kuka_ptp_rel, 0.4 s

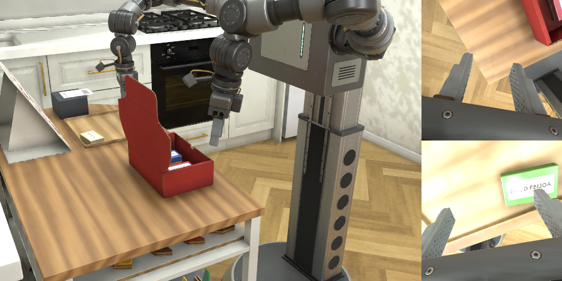R joints 107 58 -126 106 -67 3 -29, 469 -444 83, 1 0 -100, -28 -96 -1, 95. L joints 117 31 -118 111 -62 13 -55, 522 205 202, 10 -11 -99, -69 -72 1, 45. Torso joints 780. Base. Camera 1123 1066 657, -51 -76 -41, -83 56 1

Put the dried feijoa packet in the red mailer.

R: PTP_REL {A1 -0.21, A2 3.54, A3 -0.66, A4 -5.54, A5 -0.61, A6 1.46, A7 -7.64}
L: PTP_REL {A1 0.02, A2 0.04, A3 0.00, A4 0.06, A5 0.00, A6 -0.02, A7 0.01}
